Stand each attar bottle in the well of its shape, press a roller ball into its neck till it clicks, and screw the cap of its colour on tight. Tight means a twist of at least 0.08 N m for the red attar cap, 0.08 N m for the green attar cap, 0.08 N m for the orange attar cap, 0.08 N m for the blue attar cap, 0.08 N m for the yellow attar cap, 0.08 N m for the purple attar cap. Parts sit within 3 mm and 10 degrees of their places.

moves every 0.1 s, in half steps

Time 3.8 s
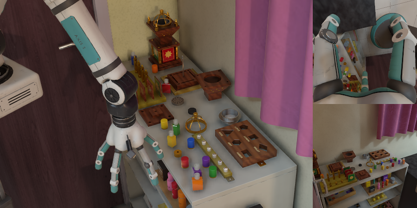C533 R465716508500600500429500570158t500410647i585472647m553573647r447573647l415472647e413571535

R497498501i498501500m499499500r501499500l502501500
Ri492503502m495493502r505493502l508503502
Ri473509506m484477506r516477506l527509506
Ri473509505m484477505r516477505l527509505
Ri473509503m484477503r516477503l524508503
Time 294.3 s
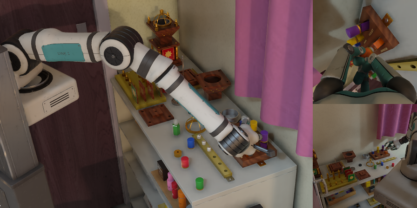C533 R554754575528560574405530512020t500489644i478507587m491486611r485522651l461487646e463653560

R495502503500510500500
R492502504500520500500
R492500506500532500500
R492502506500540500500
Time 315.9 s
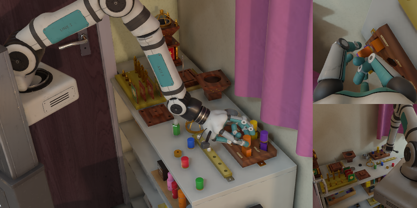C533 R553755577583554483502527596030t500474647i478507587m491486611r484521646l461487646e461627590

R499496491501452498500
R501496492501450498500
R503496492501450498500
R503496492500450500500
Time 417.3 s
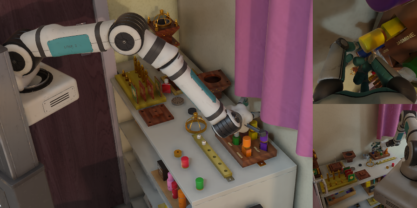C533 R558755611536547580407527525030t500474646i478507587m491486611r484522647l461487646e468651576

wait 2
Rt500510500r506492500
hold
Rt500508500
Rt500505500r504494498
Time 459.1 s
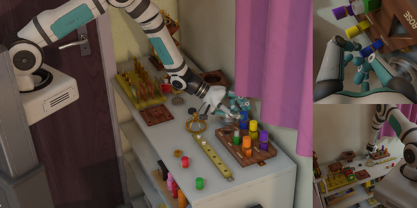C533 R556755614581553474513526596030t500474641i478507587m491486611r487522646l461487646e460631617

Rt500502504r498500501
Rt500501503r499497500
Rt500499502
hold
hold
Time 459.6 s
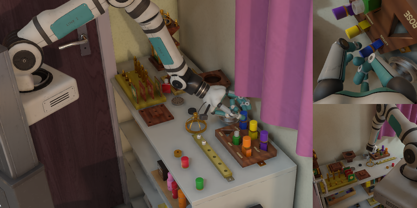C533 R556755614581553474513526596030t500474646i478507587m491486611r485522647l461487646e460631617

R489490503t500499500
R479482506
R463476503503502499500
R447480495
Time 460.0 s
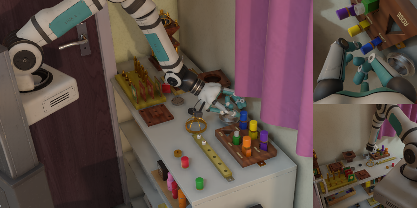C533 R550752615581553474514525596030t500474646i478507587m491486611r484522646l461487646e458627618

R431494479502504501500
R420510461501506503500
R415520451499508502500
R417526447499508502500
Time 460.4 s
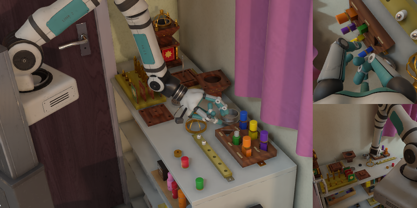C533 R533754606579554471518525595030t500474646i478507587m491486611r484522646l461487646e456623617

R421530453501508504500
R429530460501508504500
R448522472499506502500
R468514483500504500500
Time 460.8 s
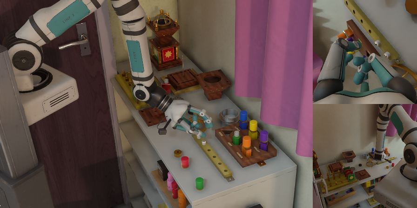C533 R520760599577556468522525594030t500474646i478507587m491486611r485522646l461487646e457624615

R484506492500504500500
hold
hold
hold
R501502498
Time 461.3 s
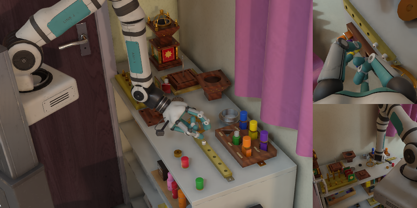C533 R519761598576556466523525594030t500474646i478507587m491486611r485522646l461487646e458625616

R501510498
R498520499
R498528499499498502500
R500532500
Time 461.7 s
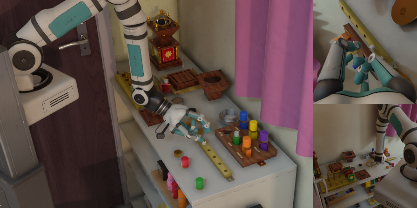C533 R519765598576556467522526594030t500474646i478507587m491486611r485522646l461487646e459629616

R499532497500500500500
R498524499
R500512500
R498504499
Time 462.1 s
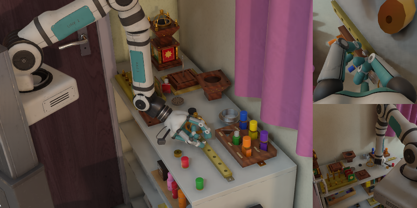C533 R519771598576556467522526594030t500474646i478507587m491486611r485522646l461487646e462634617

hold
hold
Rt500505502r503496500
hold
Rt500506501r503496500
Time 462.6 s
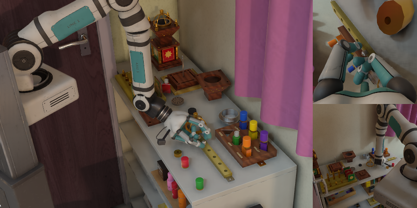C533 R519771598576556467522526594026t500477648i478507587m491486611r486519647l461487646e462634616

Rt500509498r503496500
Rr503496500
Rt500505499r503496500
Rr503496500
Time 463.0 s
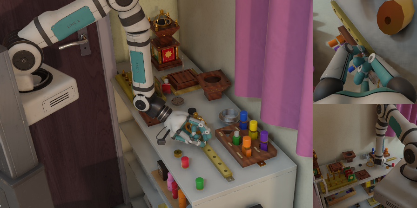C533 R519771598576556467522526594017t500485646i478507587m491486611r489515647l461487646e462634616

Rr502497500
hold
Rr501498499
Rr502497499
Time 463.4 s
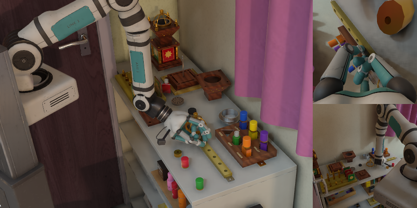C533 R519771598576556467522526594015t500485647i478507587m491486611r491513647l461487646e462634616

R498500499t500502499r502496499
Rt500503498r503496499
Rt500504497r503496498
Rt500505496
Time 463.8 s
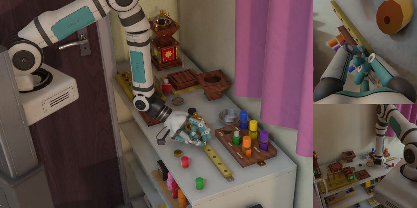C533 R519771598576556467522526594014t500486646i478507587m491486611r491511647l461487646e462634617

Rt500506496r503497497
Rr503498497
Rt500506497
hold
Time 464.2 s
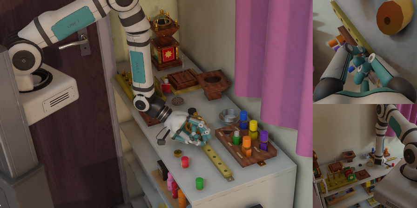C533 R519771598576556467522526594013t500488644i478507587m491486611r491512647l461487646e462634616

R498498499
R498496499
R498494499
R498494499
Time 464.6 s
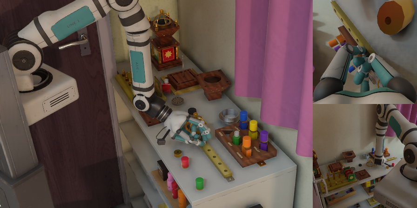C533 R519770598576556467522526594013t500489644i478507587m491486611r492514647l461487646e462634616

R498494499
R498492499
R498490499
R498488499
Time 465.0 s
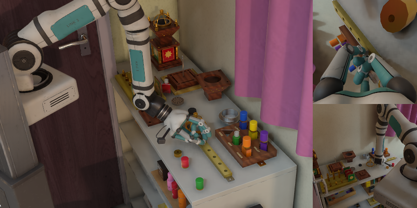C533 R519769598576556467522526594013t500490644i478507587m491486611r492514647l461487646e461633616

R498484499
R500476500
R504468499
R516456495
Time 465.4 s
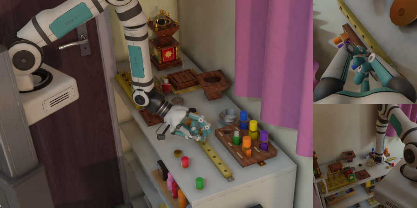C533 R519765598576556467522526594013t500490644i478507587m491486611r492514647l461487646e459628616

R534446492
R561448489
R583460484
R590476482
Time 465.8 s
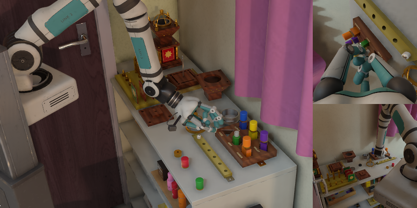C533 R532755596576556467522526594013t500490644i478507587m491486611r492514647l461487646e457622611

R586486482
R563492487
R537496491
R515498494
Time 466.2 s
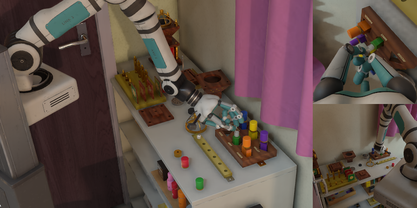C533 R546753593576556467522526594013t500490644i478507587m491486611r492514647l461487646e459624608

R503498499
hold
hold
R498498499503500497500
R499500497506500496500
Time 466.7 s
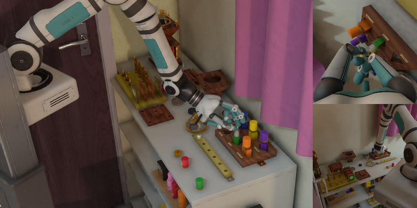C533 R547753593576556467522525594013t500490644i478507587m491486611r492514647l461487646e459625607

R497500497509500492500
R497500497511500491500
R497500495512500489500
R497502495512500489500
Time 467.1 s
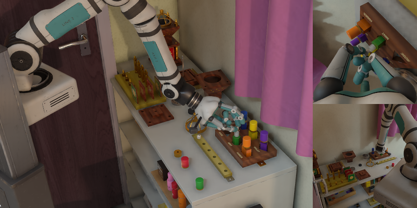C533 R547753593580553471524516596013t500490644i478507587m491486611r492514647l461487646e460625605

R497502497509500492500
R498502499
R498504499
R498508499
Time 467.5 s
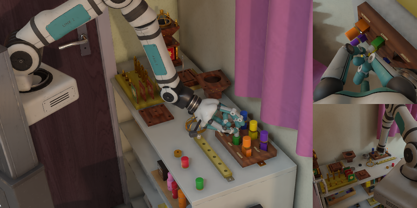C533 R547754592581552473524512596013t500490644i478507587m491486611r492514647l461487646e461627605

R498506499
R498504499
hold
hold
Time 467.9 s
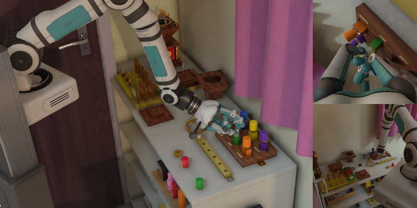C533 R547756592581552473524512596013t500490644i478507587m491486611r492514647l461487646e461628605

hold
Rt500493500r497504500
hold
Rt500492500r497504500
Rt500491501r497504500
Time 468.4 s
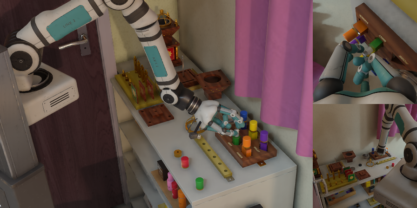C533 R547756592581552473524512596020t500483644i478507587m491486611r489518647l461487646e461628605

Rt500491501r496503500
Rt500492501r496503500
Rt500495501r496504500
Rt500497502r497503500
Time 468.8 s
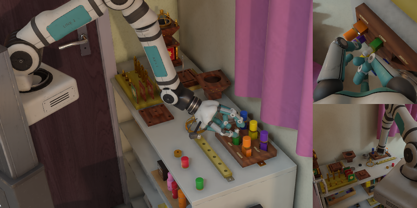C533 R547756592581552473524512596030t500473645i478507587m491486611r485521647l461487646e461628605

hold
hold
R500492506497500501500
R502484513492500504500
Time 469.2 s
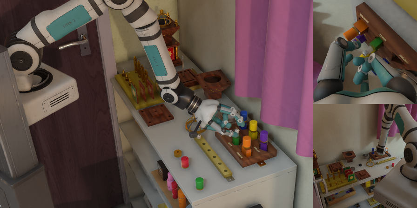C533 R547755593581552472524513596033t500472647i478507587m491486611r483523647l461487646e461627605

R505480523485500506500
R508482528483500507500
R506490527487500506500
R503498522492500506500
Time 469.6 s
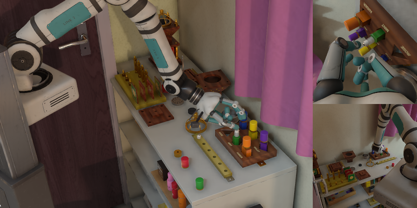C533 R549753599578553467523524594033t500472647i478507587m491486611r483523647l461487646e459626610

R500504513495500503500
R499506502
R499510497
R499514497
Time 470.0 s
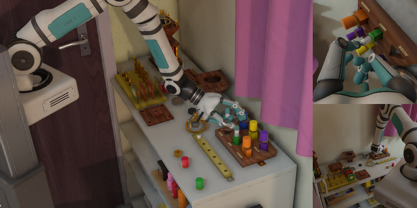C533 R549754599578553466523526594033t500472647i478507587m491486611r483523647l461487646e460628612

R498518499
R498522499t500501499
R496526499t500503499
R496528499t500505498
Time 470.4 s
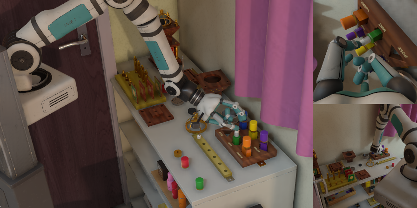C533 R550755600579551465524527593034t500471646i478507587m491486611r483523647l461487646e461630613

Rt500508498
Rt500509498
Rt500511499
Rt500512499
Rt500512499
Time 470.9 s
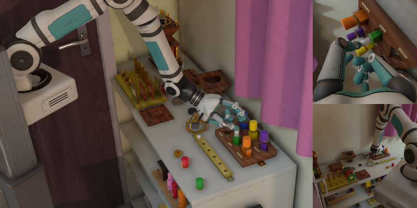C533 R549755599579551464524528593032t500473647i478507587m491486611r483523647l461487646e461630613

R498516499
R498504499t500509497
R496492499t500505495
R492482493506496502500t500499495
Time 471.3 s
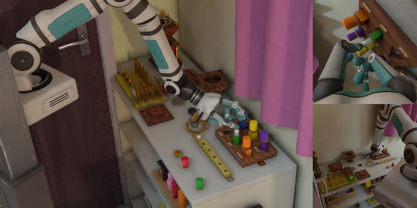C533 R549754599578552465524527593029t500478646i478507587m491486611r483523647l461487646e460628612

R476480477503484499500t500492496
R460486457501472496500t500491501
R450498441501466496500t500494504
R450504435503462499500t500498504
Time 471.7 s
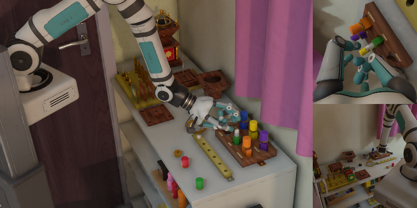C533 R542752592583551480507526596033t500471644i478507587m491486611r483523647l461487646e459623602

R452508436502460501500
R453510434502460501500t500501501
R453512432500460500500
R454512428500458500500
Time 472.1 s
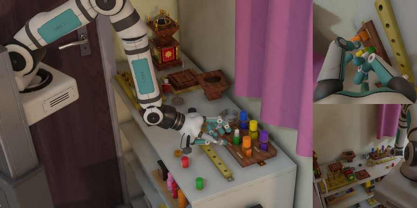C533 R532754578585552505479526594033t500471647i478507587m491486611r483523647l461487646e457622579

R454512428500458500500
R454514428500458500500
R454514428500458500500
R455514426500458500500
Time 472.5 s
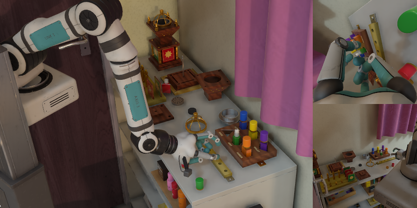C533 R523757562580552530452526584033t500471647i478507587m491486611r483523647l461487646e450626556

R455514426499456502500
R455514426499456502500
R460512438499464502500
R471508461499474502500
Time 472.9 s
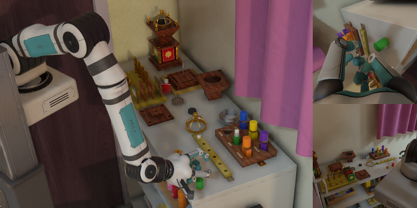C533 R513760547567553552429525566033t500471647i478507587m491486611r483523647l461487646e443633540

R485504482498486499500
hold
hold
hold
hold
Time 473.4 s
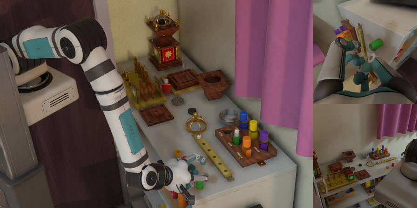C533 R511761545564553556425526561033t500471647i478507587m491486611r483523647l461487646e442635538

hold
R501498504
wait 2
R499500502
R500504500
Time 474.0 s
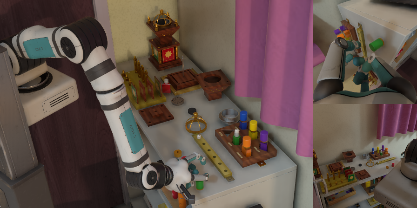C533 R511761545564553556425526561033t500471647i478507587m491486611r483523647l461487646e442635538

R500510500
R497520501
R497530501
R498534499
